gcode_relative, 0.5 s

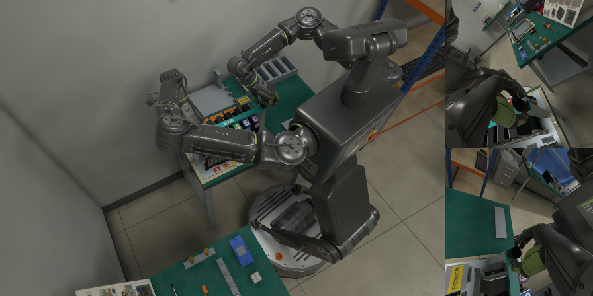R 338 3 168, -1 0 -100, -70 -72 0, 32, tips 15 23 124, 24 70 126, 7 71 125, -10 40 66, -21 39 60. L 402 321 165, 0 -1 -100, 100 -8 0, 32, tips 15 -23 124, 24 -70 125, 7 -70 125, -10 -40 64, -21 -39 59. Base. Camera -205 627 1136, 42 -32 -85, -63 -78 -2

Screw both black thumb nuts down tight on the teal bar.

T1 G91 G1 X0.4 Y0.0 Z-0.3 A0.2 B-0.3 C59.5 S32.4
T2 G91 G1 X0.0 Y-1.8 Z0.2 A0.1 B0.8 C59.8 S32.3
T2 M100 (ring) 0.0 0.0 1.3
